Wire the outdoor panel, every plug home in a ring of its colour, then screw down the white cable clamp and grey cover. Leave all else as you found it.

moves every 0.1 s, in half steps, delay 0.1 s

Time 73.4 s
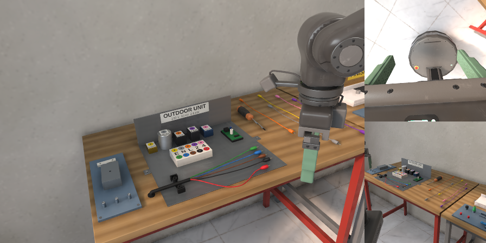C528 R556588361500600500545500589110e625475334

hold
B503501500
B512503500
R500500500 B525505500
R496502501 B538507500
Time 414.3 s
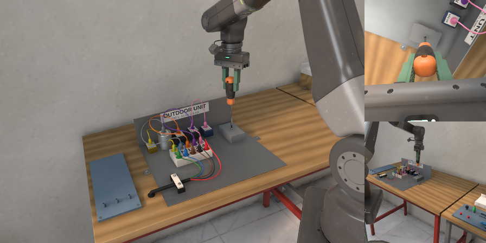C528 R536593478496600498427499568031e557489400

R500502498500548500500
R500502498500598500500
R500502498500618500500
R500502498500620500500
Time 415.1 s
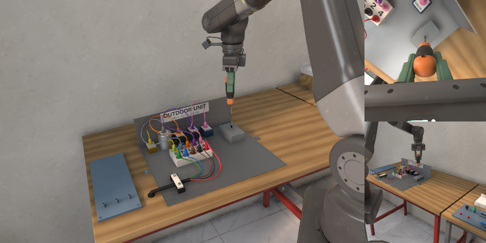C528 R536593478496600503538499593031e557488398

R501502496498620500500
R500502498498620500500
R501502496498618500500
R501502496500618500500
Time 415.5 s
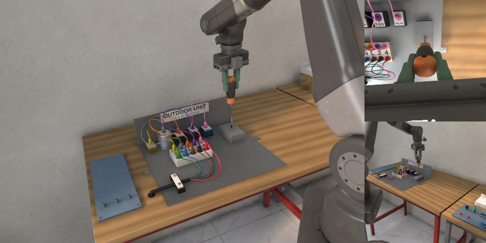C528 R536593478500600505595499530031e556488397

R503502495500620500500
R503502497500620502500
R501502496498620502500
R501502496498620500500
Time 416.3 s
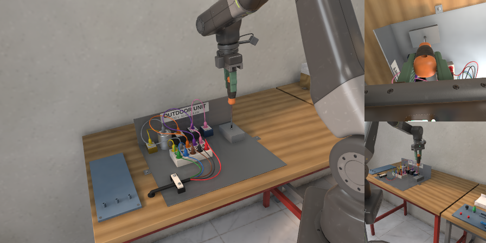C528 R536593478505600500514499401031e554490400

R499502496498620500500
R499502496498612500500
R499502496500572500500
R501502496500528502500
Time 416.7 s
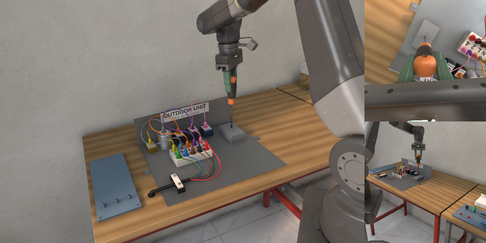C528 R536593478503600496435499424031e555490401

R501502496
hold
R499500496500500500500
R499492496500490500500
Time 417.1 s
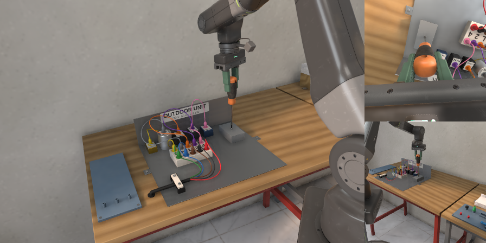C528 R536593478502600496426499433031e555490401

R499484496500472500500
R501486496500436502500
R502494498500404500500
R502498498500390500500
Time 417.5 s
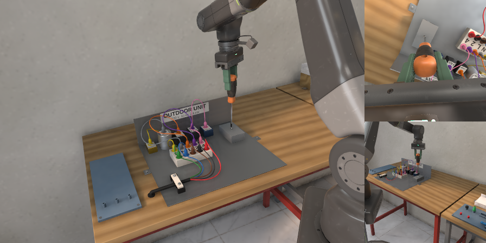C528 R536592477503600497444499417031e555490400

R500496498500386500500
R500496498500384500500
R500498498500384500500
R500498498500386500500
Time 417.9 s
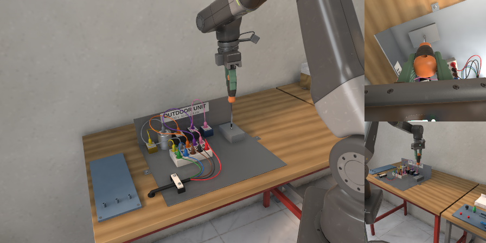C528 R536591478505600500524499403031e555489399

R500498498500386500500
R500498498500384500500
R500498498500384500500
R500498498502386500500
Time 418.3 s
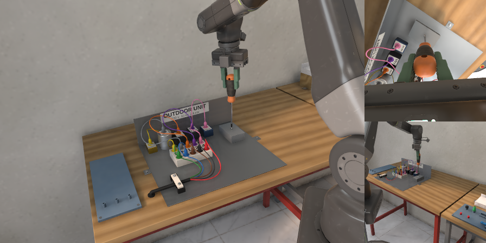C528 R536592478503600503589499455031e556488398

R500498498502386500500
R501496496500384500500
R501496496500384500500
R500498498500386500500
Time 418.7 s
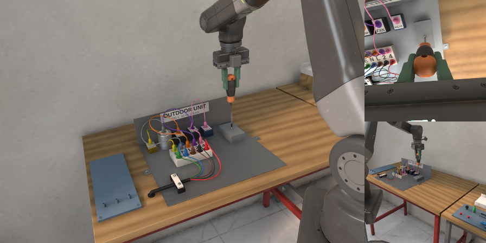C528 R536592478499600504593499537031e557488397

R498498498500386500500
R498498498500384498500
R501498496502384498500
R501498496500384500500
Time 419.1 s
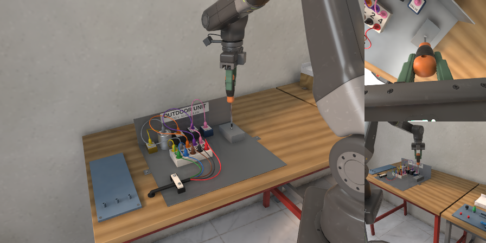C528 R536591478496600502533499594031e557488398

R501498496500384500500
R501498496500386500500
R501498496500394500500
R500506498500432500500
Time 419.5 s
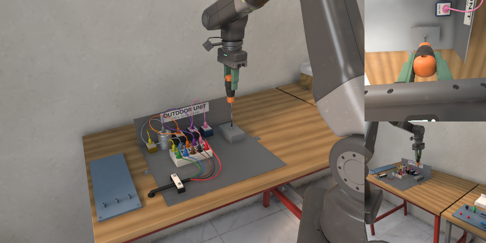C528 R536592478496600499451499587031e557489399

R500514498500474500500
R501510496
hold
R501502496500500500500
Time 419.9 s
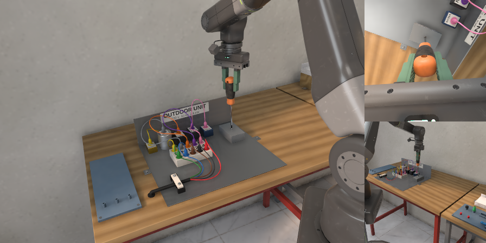C528 R536593478496600497427499568031e556489400

hold
R500502498500508500500
R500502498500548500500
R500502498500592500500
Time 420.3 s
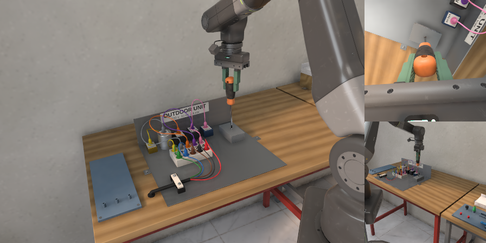C528 R536593478496600498428499569031e557489400

R500502498500616500500
R500502498500620500500
R502502498500620500500
R502502498500622500500
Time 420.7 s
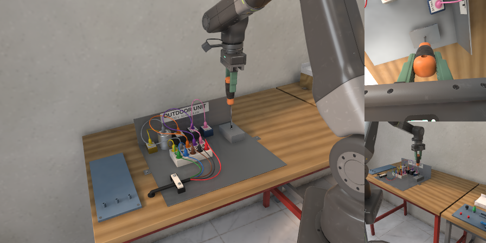C528 R536593478495600501494499600031e557489399

R502502498498622500500
R500502498498618500500
R501502496500592500500
R501502496500562500500
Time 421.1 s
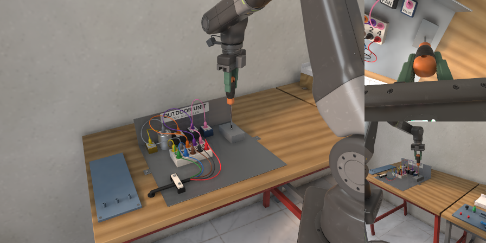C528 R536593478497600504571499570031e557488398

R500498498500494500500
hold
hold
hold
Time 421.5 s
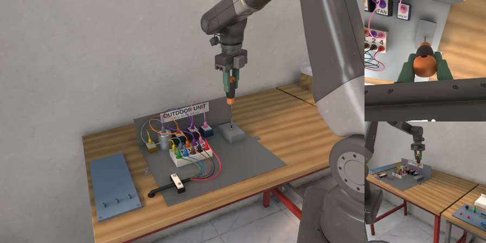C528 R536593478498600504578499563031e557488398

hold
R500492498
R500484498
R508472502498502498500
R517462508495506497500
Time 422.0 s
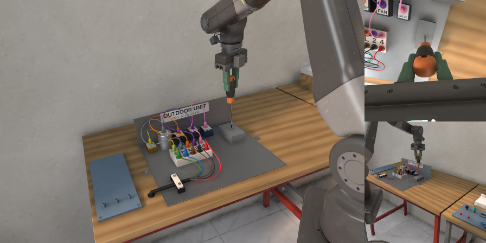C528 R536592478498600504578499562031e557488397

R538458523487514493500
R558464536480522489500
R577488548473528486500
R586516554469532485500
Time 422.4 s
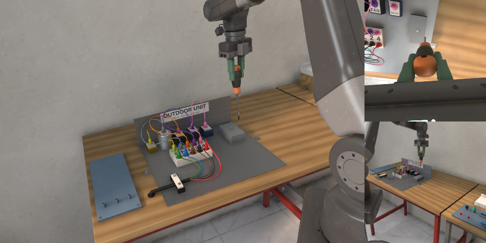C528 R543584483503600495584500554031e558490402

R583544552471530485500
R570560543476526486500
R549560528484518490500
R527552514491510496500
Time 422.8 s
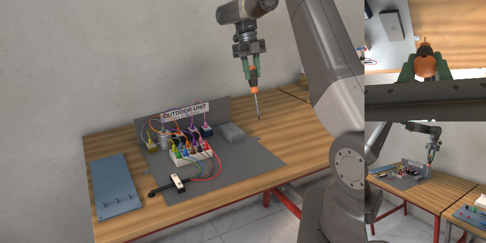C528 R560592494510596472594501535031e561505423

R511540505
R504532499500502500500
R501524496
R500516498
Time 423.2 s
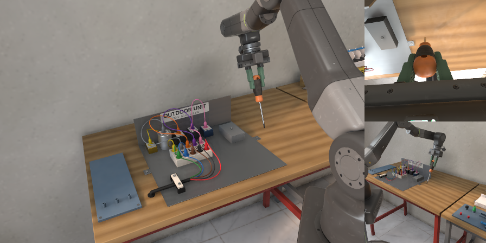C528 R564602497510594468595500530031e561512429

R500506498
hold
hold
hold
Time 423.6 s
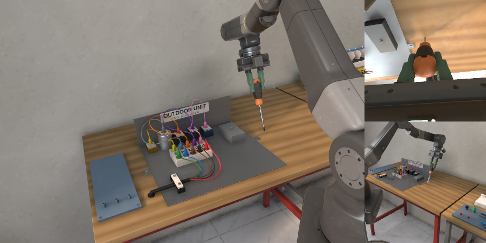C528 R564605496510594468595500530031e561513430

R495506511504500501507
R490516526508500502500
R485524538512500503500
R484532544516500504500
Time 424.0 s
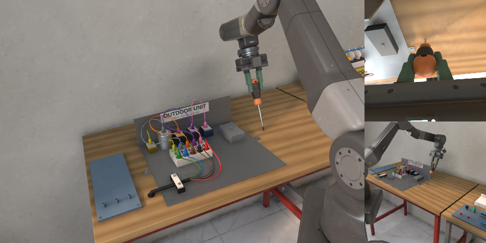C528 R563606500510595470595500530032e561515432

R487532540514500503507
R487534538511500505500
R490536537511500505500
R490538535513500505500
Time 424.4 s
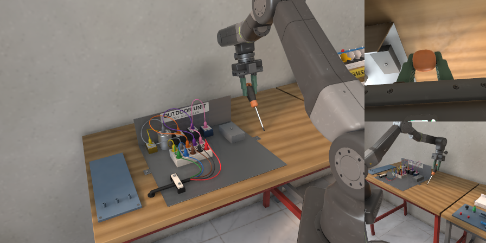C528 R560614509507597478595500530032e559521436

R491540533514500503500
R491542531514500503500
R492544527512500503500
R493546523511500505500
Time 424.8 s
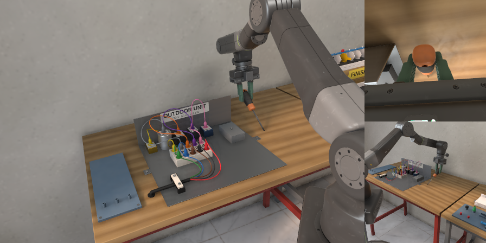C528 R557623517505599486595499530032e558527439

R494546519513500505500
R494548517513500505500
R495550513512500503500
R497548512512500503500
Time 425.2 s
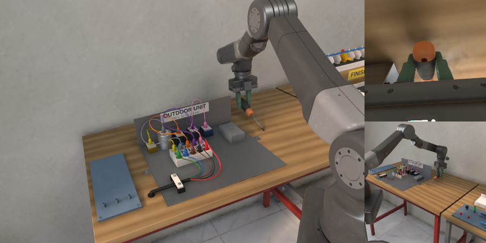C528 R556634521502600494595500530032e558531442

R499536506510500502500
R500518500
R500506498
hold
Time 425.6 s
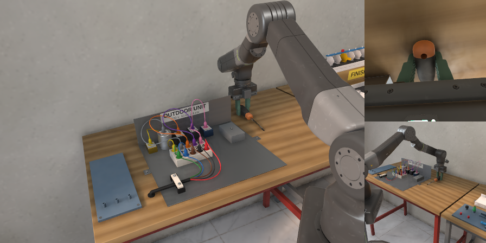C528 R556641523501600499595499530032e557534443

R500498500502500502500
hold
R500498498502500500500
hold
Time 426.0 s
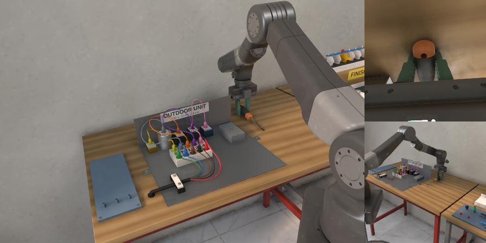C528 R555641523500600499595500530032e558534443

R500498498502500500523
hold
hold
hold
hold
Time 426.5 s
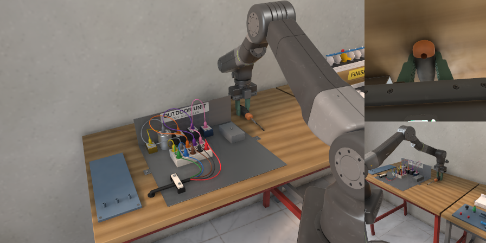C528 R555641523500600500595500530033e557534443

hold
hold
R501490496
R501478496
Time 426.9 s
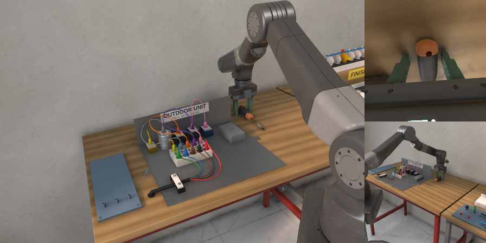C528 R555641523500600500595500530055e557534443

R500462498
R501450496
R503440488
R505432477
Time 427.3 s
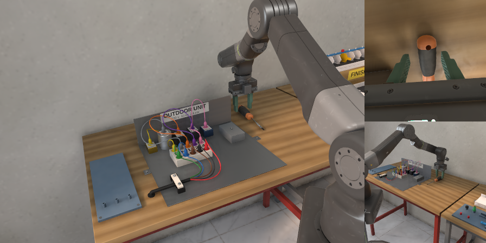C528 R555634523500600500595500530055e558530441

R508428465
R510426455
R511430451
R511436453
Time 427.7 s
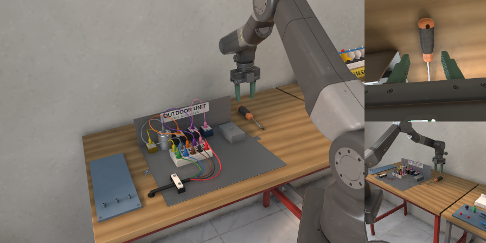C528 R557619516500600500595500530055e560518433

R508452463
R506468475
R503484486
hold
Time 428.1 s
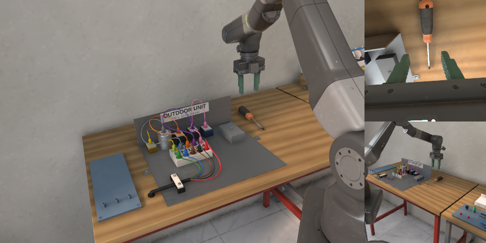C528 R558610509500600500595500530055e562508426

hold
hold
hold
hold
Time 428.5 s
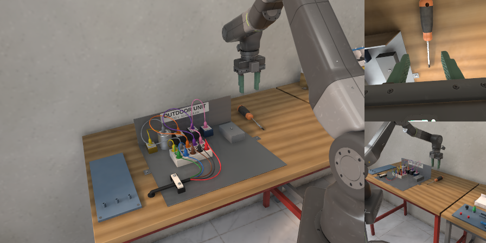C528 R559608508500600500595500530055e562507425

hold
hold
hold
hold
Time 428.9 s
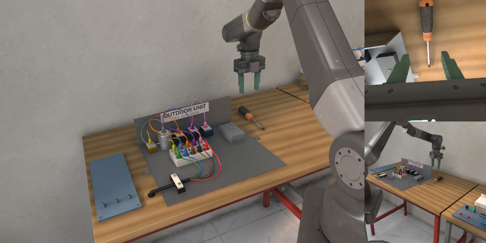C528 R559608508500600500595500530055e562507425

done
